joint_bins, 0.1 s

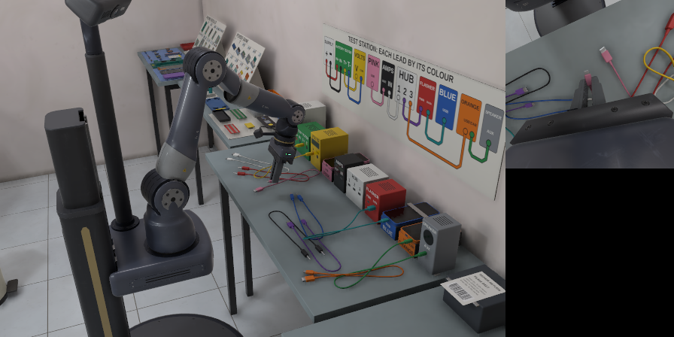R joints -12 30 90 3 76 -167, 425 89 863, -27 0 -96, 4 100 -1, 11. Torso joints 385. Base. Camera -89 -1303 1638, 27 85 -45, 95 -32 -4

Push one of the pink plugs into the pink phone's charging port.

130 130 122 132 131 144 0 128 128 128 128
